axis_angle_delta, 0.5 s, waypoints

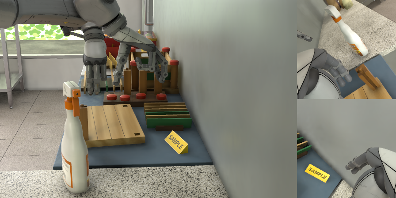R 481 -421 1043, 0 0 -100, 100 0 0, 104, tips 9 -10 133, 26 112 135, 7 113 135, -11 43 72. L 385 -232 966, 0 -3 -100, 6 100 -3, 40, tips 14 -22 134, 25 -79 135, 7 -79 135, -11 -44 71. Base. Camera 229 -1401 1336, 26 91 -33, 96 -27 1

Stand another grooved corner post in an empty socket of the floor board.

right position: 0.0 0.0 0.0; thumb: 0.0 0.0 0.0; index: 0.0 0.0 0.0; middle: 0.0 0.0 0.0; ring: 0.0 0.0 0.0
left position: 11.8 15.4 0.0; rotation: 0.17 0.09 -0.98 2.9; gripper: 4.1; thumb: 0.0 0.0 0.0; index: 0.0 0.1 0.0; middle: 0.0 0.0 0.0; ring: 0.0 0.0 0.0
base: 0.0 0.0 0.0
